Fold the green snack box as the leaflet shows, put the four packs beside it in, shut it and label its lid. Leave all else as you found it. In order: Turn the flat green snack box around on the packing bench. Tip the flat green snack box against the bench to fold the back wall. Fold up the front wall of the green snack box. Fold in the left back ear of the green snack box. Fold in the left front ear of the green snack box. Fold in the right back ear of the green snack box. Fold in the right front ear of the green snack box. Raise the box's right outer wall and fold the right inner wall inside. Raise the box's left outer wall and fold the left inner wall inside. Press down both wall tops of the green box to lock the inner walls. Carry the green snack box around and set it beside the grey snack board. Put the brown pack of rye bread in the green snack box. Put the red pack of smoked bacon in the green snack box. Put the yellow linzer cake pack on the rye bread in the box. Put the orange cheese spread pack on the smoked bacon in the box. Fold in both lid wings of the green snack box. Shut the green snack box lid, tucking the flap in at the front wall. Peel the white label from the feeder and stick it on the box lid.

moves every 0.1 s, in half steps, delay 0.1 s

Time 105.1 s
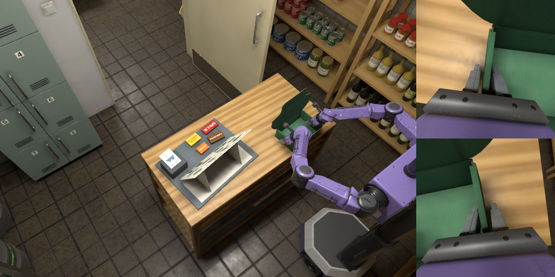C557 R651923556477588540579493561026e745860528 L604923521468588534580507559026e603848426

R496520504507502504500 L496520504504498506500
R497504501500502504500 L498502504504498500500
R498486499495502506516 L499484502505498494516
R499468497491504509500 L502466501507498490500
R500462496492502507500 L504460497507498490500
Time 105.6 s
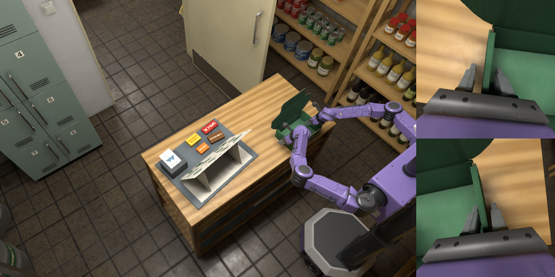C557 R650923556476590537579496561026e746859528 L604923521471590533580504559042e602848425

R503470495 L506468496
R502486496499500502500
R500498500 L500498500500500500500
hold
hold
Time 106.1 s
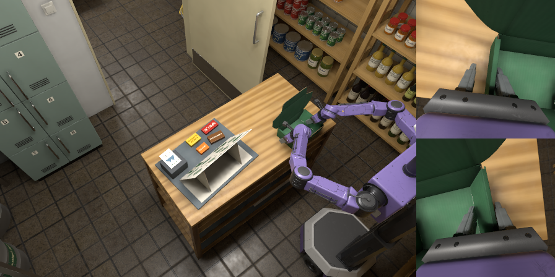C557 R650918555474590535580500560042e748858529 L605918520474590535580500560042e600845422

hold
hold
hold
hold
R503502499 L500504500
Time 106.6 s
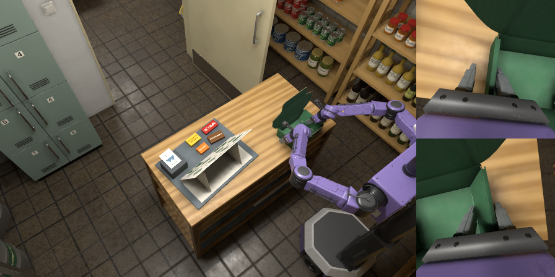C557 R650918555474590535580500560042e748858529 L605918520474590535580500560042e600845422

hold
hold
R501500498
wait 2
R499504506508498497500 L506510510502496510500
R500510513514496494490 L512518517505492518482
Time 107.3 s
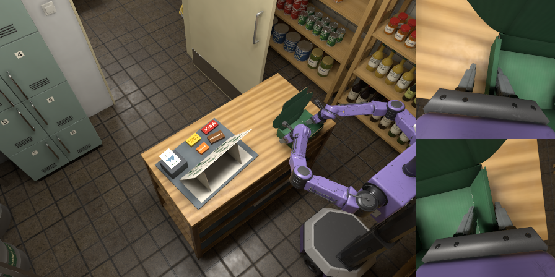C557 R651918555474590535580500560042e748858529 L605918520473590535580500560042e601846423

R499514520520494492490 L512518517
R500516522520494492490
R501510516513496497492
R502504510505498503490 L500500500
R504500506496500507490
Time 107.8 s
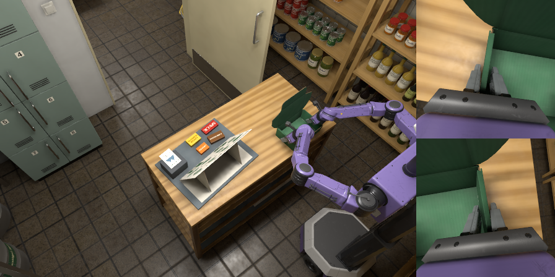C557 R651920558476587544577490563021e747858529 L606921523465587536578505563024e603846427

R504500504494500508490
R504500502495500506492
R504502502499500502493
R502504501501500498493 L500500500
R500502500504500497494
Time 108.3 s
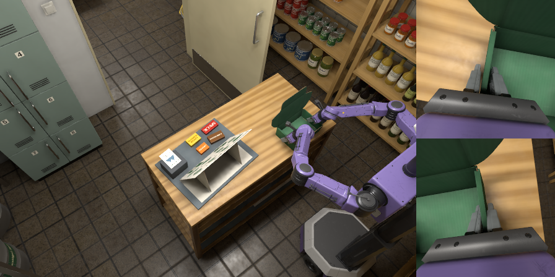C557 R651920559471587541578496563013e750859529 L606920523465587536578505563024e603846426

R502502501504500497494
hold
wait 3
R496502507504500497508 L496500504
R493502510 L491500509
R491502509 L491500509
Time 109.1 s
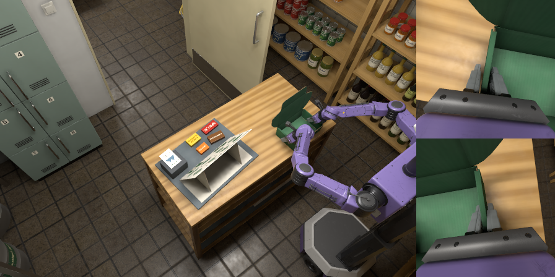C557 R651920559471587541578496563013e749859529 L606920523466587536578505563024e603846427

R496500504501502498508
R497500501
R500500500 L500500500
hold
L500500500499502502497
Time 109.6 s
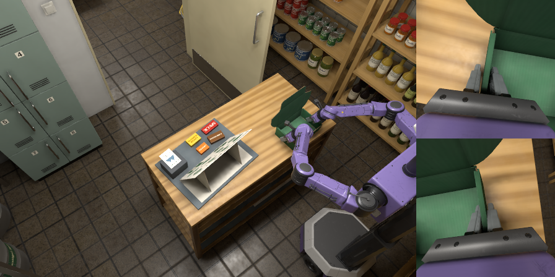C557 R650920560472587541578496563014e748859529 L605920524466587536578505563024e603847427

L500500500500502500496
L500500500500500500497
hold
L500500500500500500497
hold
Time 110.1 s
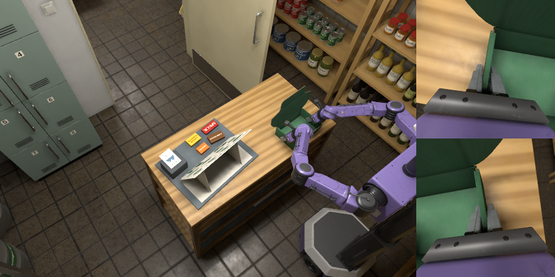C557 R650920560472587541578496563014e748859529 L605920524465587536578505563016e603847427

L500500500500500500497
hold
hold
L500500500499500502500
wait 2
R500502500 L500502500
R500508500 L500510500500500500500
R500518500500500500500 L500518500503500499500
